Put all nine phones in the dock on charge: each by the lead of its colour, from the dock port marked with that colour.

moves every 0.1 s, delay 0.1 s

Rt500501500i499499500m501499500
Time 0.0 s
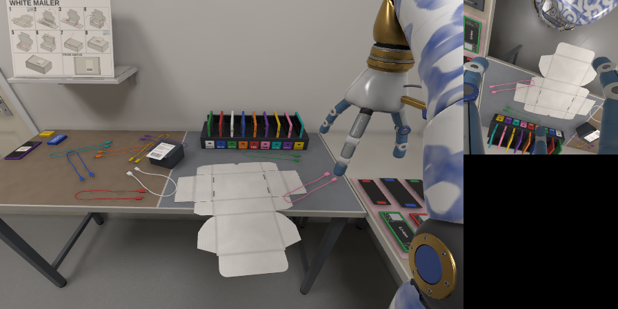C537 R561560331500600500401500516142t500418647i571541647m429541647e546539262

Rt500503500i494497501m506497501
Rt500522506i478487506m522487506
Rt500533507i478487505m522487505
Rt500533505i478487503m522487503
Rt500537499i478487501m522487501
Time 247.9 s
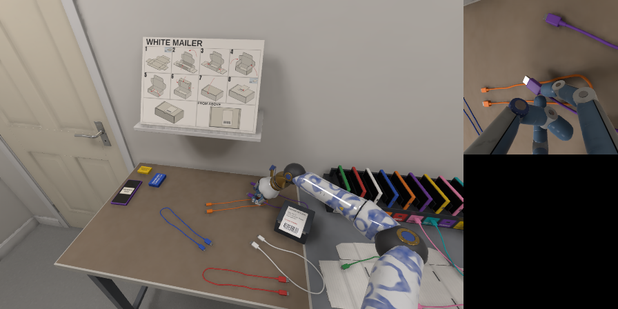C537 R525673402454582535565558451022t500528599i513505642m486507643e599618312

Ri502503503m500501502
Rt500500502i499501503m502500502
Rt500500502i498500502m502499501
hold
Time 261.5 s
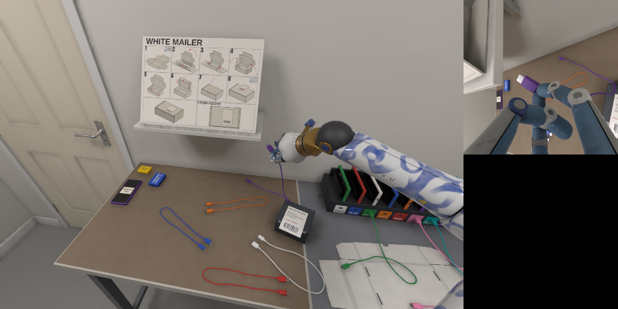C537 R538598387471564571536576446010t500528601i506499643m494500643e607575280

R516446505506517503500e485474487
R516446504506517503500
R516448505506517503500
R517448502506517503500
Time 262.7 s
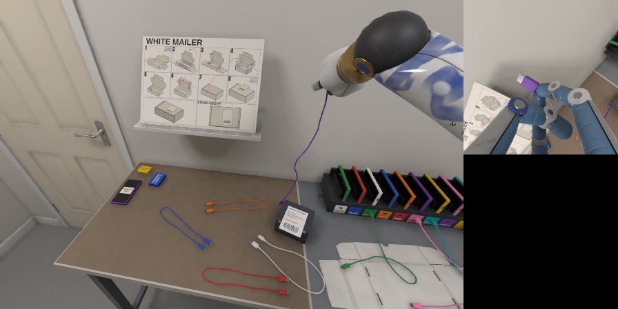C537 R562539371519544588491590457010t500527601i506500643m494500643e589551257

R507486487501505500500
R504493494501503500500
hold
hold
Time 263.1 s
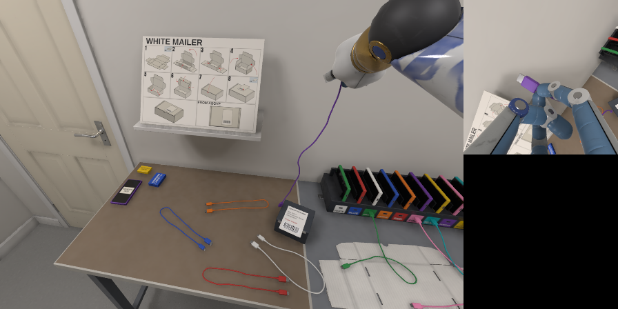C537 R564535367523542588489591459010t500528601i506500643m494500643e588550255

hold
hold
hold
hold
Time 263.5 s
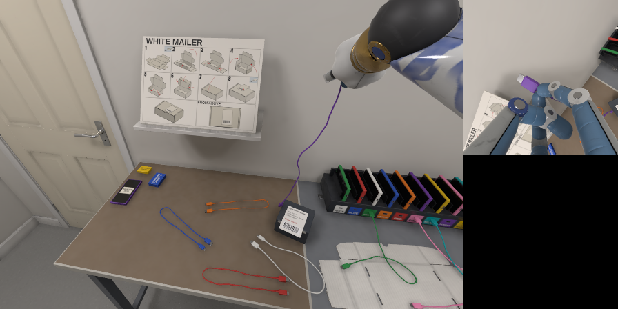C537 R564535367523542587489591459010t500528601i506500643m494500643e588550255

hold
B496498500
B488495500
B477491500
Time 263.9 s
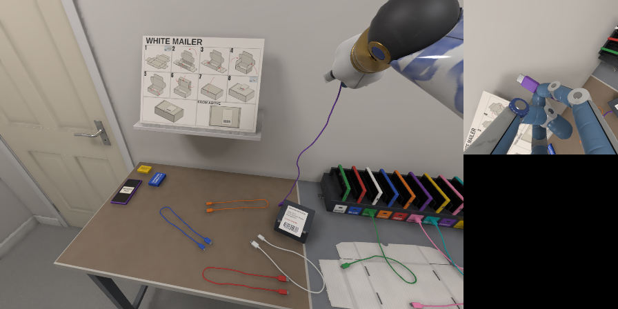C537 R564535367523543587489590459010t500528601i506500643m494500643e588550256

R500499497 B468487500
B460484500
B454481500
B450480500
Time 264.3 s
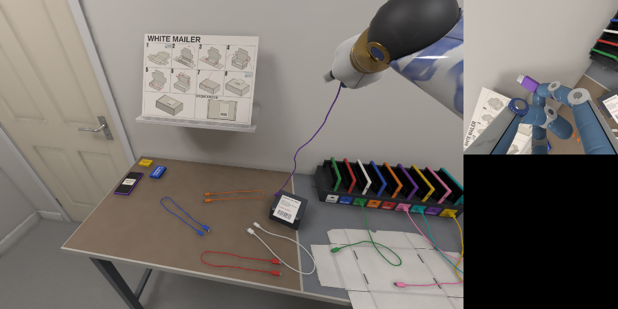C537 R564535367524542587489591459010t500528601i506500643m494500643e588550255

B447479500
B448479499
B451480499
B455482500
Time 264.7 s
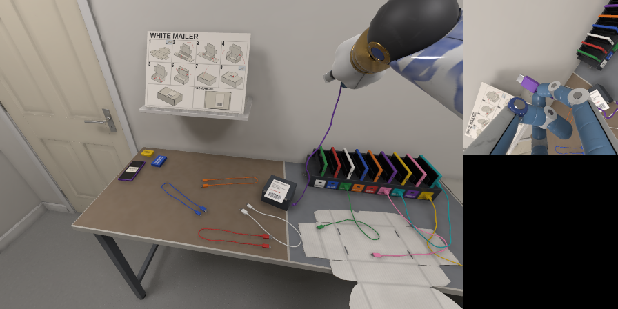C537 R564535367523542588489591459010t500527601i506500643m494500643e588550255

B461484500
B470488500
B478491500
B489495500
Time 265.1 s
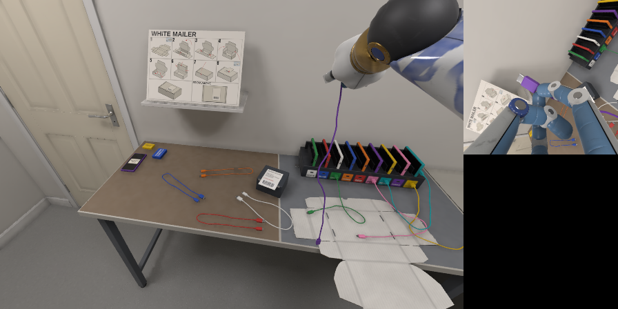C537 R564535367523542588489591459010t500528601i506499643m494500643e588550255

B497497500
B500494500
B500488500
B499481500
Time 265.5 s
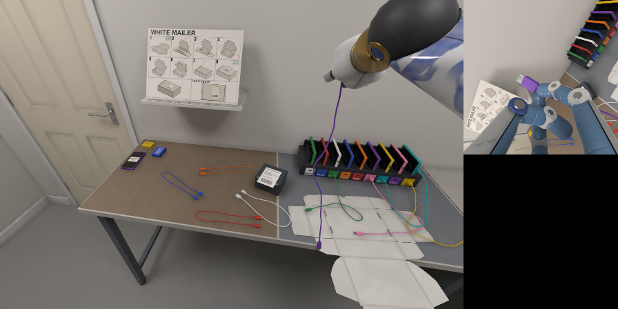C537 R564535367524542587489591459010t500528601i506499643m494500643e589550255

B499474500
B499469500
B499463500
B498458500
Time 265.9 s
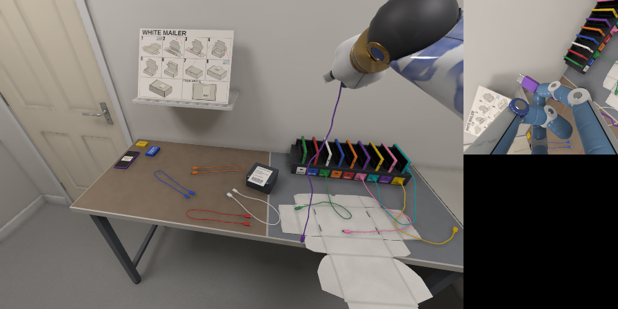C537 R564535367524542587489591459010t500527601i506500643m494500643e589550255

B498455500
B498452500
B498448500
B497445500
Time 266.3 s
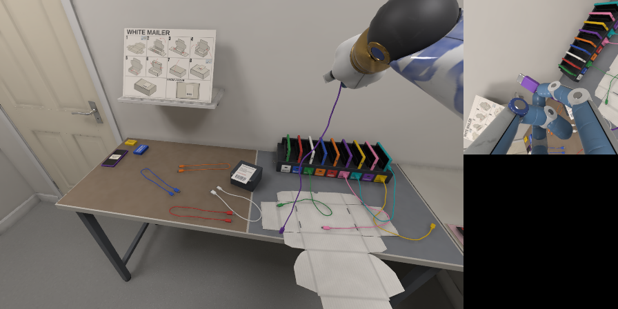C537 R564535367523542587489591459010t500528601i506500643m494500643e585550255

B497445499
B498445499
B498445500
B498445500
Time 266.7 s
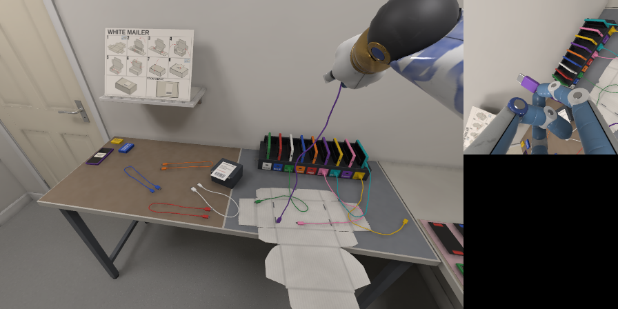C537 R564535367523542587489591459010t500527601i506500643m494500643e589550255

B498446500
B498449500
B498453500
B498458500
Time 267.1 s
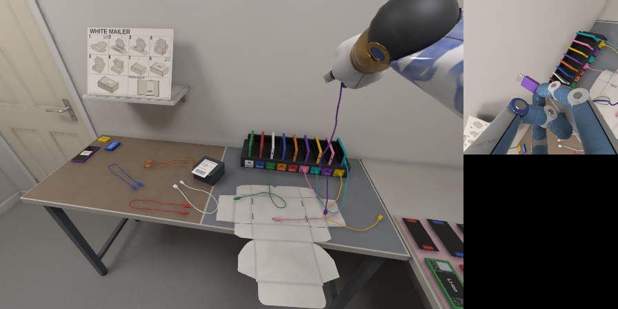C537 R564535367523542587489591459010t500528601i506499643m494500643e586550255

B498461500
B498466500
B499471500
B499477500
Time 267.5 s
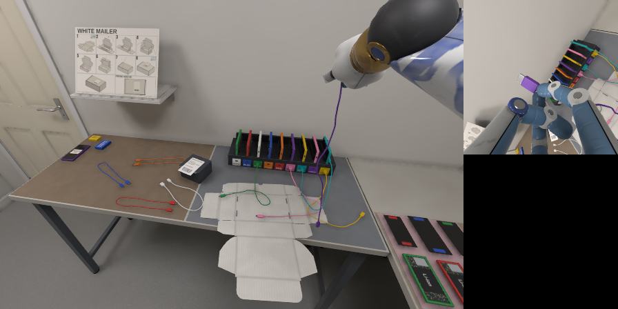C537 R564535367523542588489591459010t500528601i506499643m494500643e588550255

B500484500
B500490500
B501495500
B506491500
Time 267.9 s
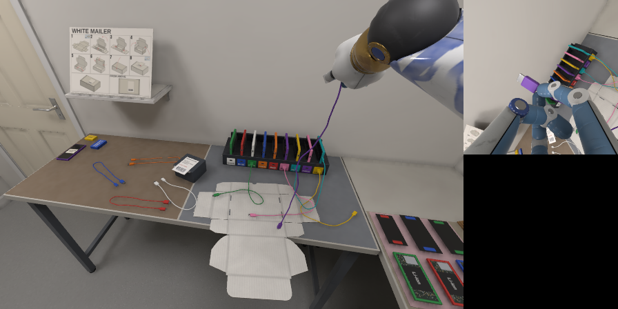C537 R564535367523542587489591459010t500527601i506500643m494500643e588550255

B516481499
B526469499
B532463499
B532462500
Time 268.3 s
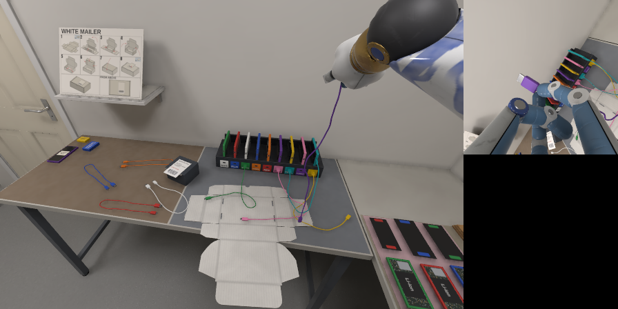C537 R564535367524542587489591459010t500528601i506499643m494500643e588550255

B528468499
B519478499
hold
hold
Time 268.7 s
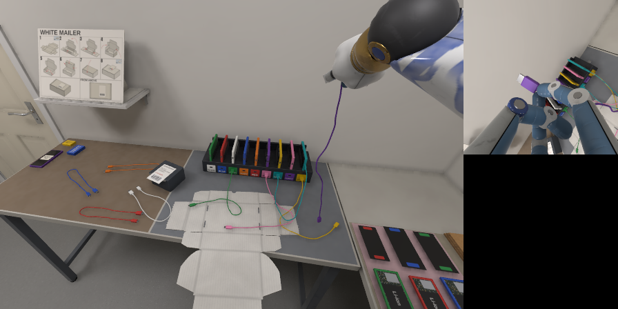C537 R564535367523543587489590459010t500527601i506499643m494500643e588550255

hold
hold
hold
hold
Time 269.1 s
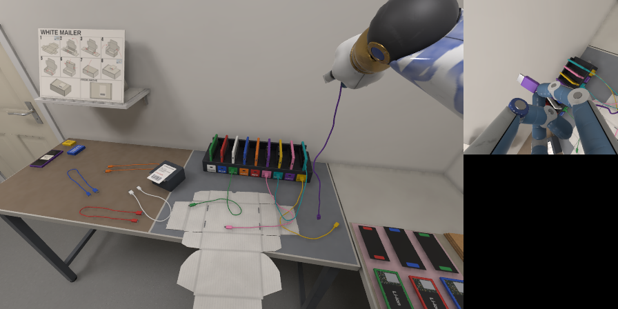C537 R564535367523542587489591459010t500528601i506499643m494500643e588550255

hold
hold
hold
hold
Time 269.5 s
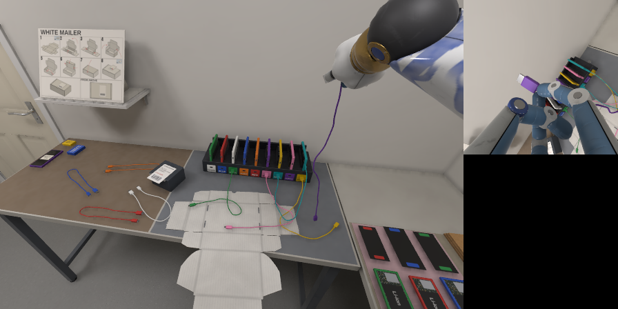C537 R564535367523542587489591459010t500528601i506499643m494500643e588550255

hold
hold
hold
hold
